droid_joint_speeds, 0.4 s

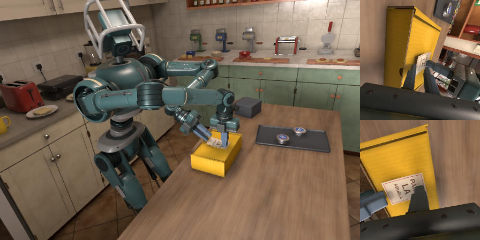R joints 103 7 -115 71 -69 73 -29, 522 -13 954, 0 0 -100, 100 -5 0, 0. L joints 92 12 -113 123 -153 94 27, 440 0 966, 83 -5 -56, 55 -3 83, 19. Torso joints 409. Base. Camera 779 -832 1512, -44 78 -45, 89 45 -10

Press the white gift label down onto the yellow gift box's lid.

[0.08, 0.08, -0.07, 0.38, -0.03, -0.14, 0.25, 1.00, 0.34, 0.67, 0.14, 0.38, 0.57, -0.36, -0.32, 0.74, 0.002, 0.000, 0.000, 0.000]
